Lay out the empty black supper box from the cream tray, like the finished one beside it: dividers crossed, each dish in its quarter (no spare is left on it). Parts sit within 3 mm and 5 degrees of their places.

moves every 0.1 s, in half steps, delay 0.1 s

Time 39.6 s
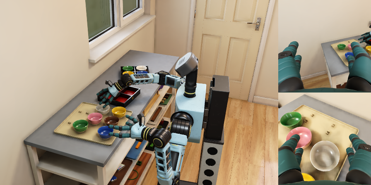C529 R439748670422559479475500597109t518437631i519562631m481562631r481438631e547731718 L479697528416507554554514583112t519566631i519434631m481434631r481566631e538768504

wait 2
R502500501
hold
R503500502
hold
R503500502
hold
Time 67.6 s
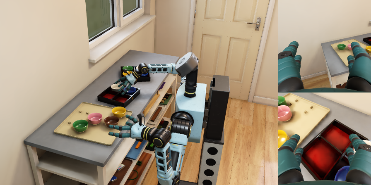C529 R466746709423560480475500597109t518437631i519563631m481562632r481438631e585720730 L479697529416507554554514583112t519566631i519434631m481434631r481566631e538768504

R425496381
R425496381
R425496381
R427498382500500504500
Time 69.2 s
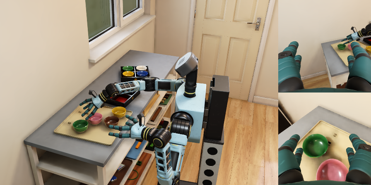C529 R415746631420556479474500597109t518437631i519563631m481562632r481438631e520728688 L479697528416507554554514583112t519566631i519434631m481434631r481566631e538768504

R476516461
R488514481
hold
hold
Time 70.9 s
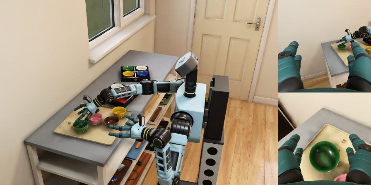C529 R409748622420555478474500597109t518437631i519563631m481562632r481438631e517727677 L479697528416507554554514583112t519566631i519434631m481434631r481566631e538768504

R504542500
R504544500499500502500
R503538502
R503530502t500506500i500494500m500495500r500505500
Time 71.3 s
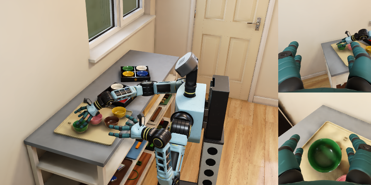C529 R409754622419555478474500597109t518437631i519563631m481562632r481438631e517730677 L479697528416507554554514583112t519566631i519434631m481434631r481566631e538768504

R502518501t500512500i500488500m500489500r500511500
R502512501r500511500
Rt500502501i500496501m500497501r500503501
Rt500504501i500491502m500491502r500509502
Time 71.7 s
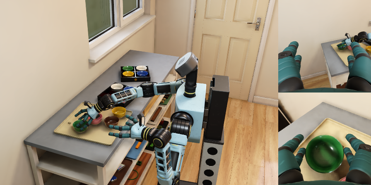C529 R409759622419555478474500597090t518447631i519553631m481555632r481445632e517732677 L479697528416507554554514583112t519566631i519434631m481434631r481566631e538768504

Rt500509501i500484502m500483502r500517502
Rt500512501i500481501m500479501r500521501
hold
hold
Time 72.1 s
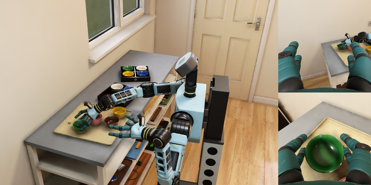C529 R409759622419555478474500597068t518455633i519540633m481553632r481447632e517732677 L479697528416507554554514583112t519566631i519434631m481434631r481566631e538768504

R503498502t500492498i500515498m500498498r500502498
Rm500497498r500503498
hold
Rm500495499r500505499
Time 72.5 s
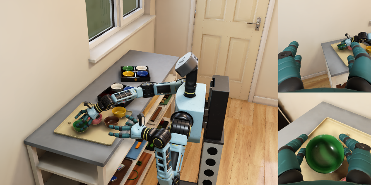C529 R409759622419555478474500597075t518452632i519544632m481554631r481446631e517732677 L479697528416507554554514583112t519566631i519434631m481434631r481566631e538768504

Rt500499500m500494500r500505500
Rr500506501
R504496500m500493501
Rr500507501
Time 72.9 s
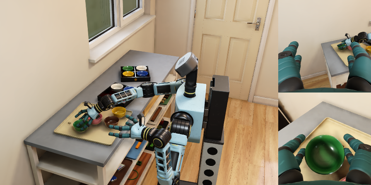C529 R409759622419555478474500597084t518450631i519550631m481553630r481446630e518732677 L479697528416507554554514583112t519566631i519434631m481434631r481566631e538768504

Rm500492502r500508502
hold
Rm500491502r500509502
hold
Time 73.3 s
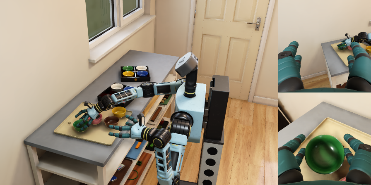C529 R410759622419555478474500597084t518449631i519550631m481553630r481447631e518732677 L479697528416507554554514583112t519566631i519434631m481434631r481566631e538768504

Rm500490502r500510502
R502490501r500510501
R502478501m500489501
R503460502r500511501
R503440502m500488501
R507428511m500488501r500512501
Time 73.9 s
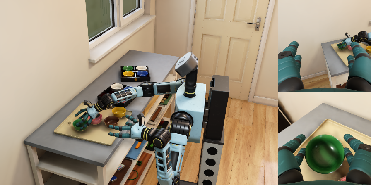C529 R409756622419555478474500597084t518449631i519550631m481553631r481447631e517731677 L479697528416507554554514583112t519566631i519434631m481434631r481566631e538768504

R513426526m500487501
R524434551r500513501
R538448579m500486501
R550464602500502500500
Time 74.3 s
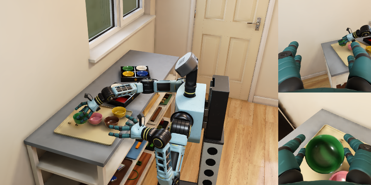C529 R411745625419555478474500597084t518449631i519550631m481553631r481447631e518726681 L479697528416507554554514583112t519566631i519434631m481434631r481566631e538768504

R557480618m500485501r500514501
R561490627
R563498632r500515501
R563502632m500484501
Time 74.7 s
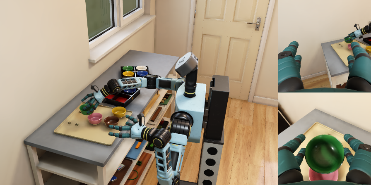C529 R419740643419555479475500597084t518449631i519550631m481553631r481447631e525726698 L479697528416507554555514583112t519566631i519434631m481434631r481566631e538768504

R563502632r500516501
R564504633m500483501
R564504633
R564504633r500517501
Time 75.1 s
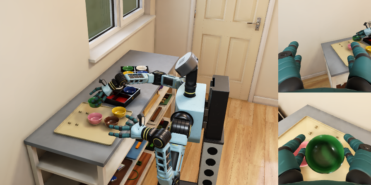C529 R430741665419555479475500597084t518449631i519550631m481553631r481447631e539727713 L479697528416507554555514583112t519566631i519434631m481434631r481566631e538768504

R563504632m500482501
R563504632r500518501
R562504634m500481500
R563502632500502500500
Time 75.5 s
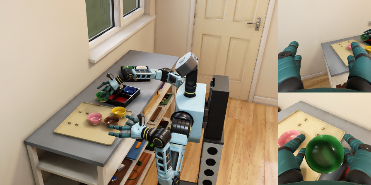C529 R440741687419555479475500597084t518449631i519550631m481553631r481447631e555727723 L479697528416507554555514583112t519566631i519434631m481434631r481566631e538768504

R563500632m500481500r500519500
R560502624m500480500
R553500613
R544502592r500520501
